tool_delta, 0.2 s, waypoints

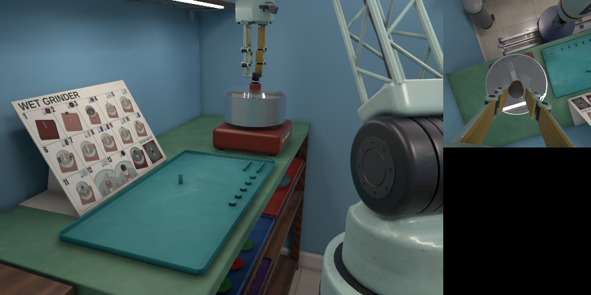R 117 124 1289, 0 100 0, -72 0 -69, 48. Base. Camera 408, 0 31 95, 100 0 0

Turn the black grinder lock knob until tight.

R520496500500499500499 B500500500
